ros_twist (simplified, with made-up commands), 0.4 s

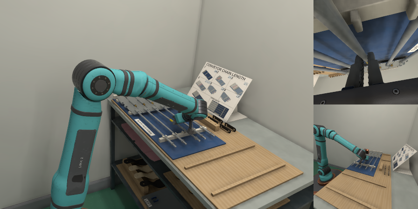R 570 436 58, -29 68 -67, -92 -39 0, 9. Camera 266 -774 705, 14 90 -40, 99 -13 7

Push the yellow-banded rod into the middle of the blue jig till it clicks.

twist: {linear: {x: -0.001, y: 0.003, z: -0.001}, angular: {x: 0.00, y: 0.00, z: 0.00}}
gripper: {position: 0.000}
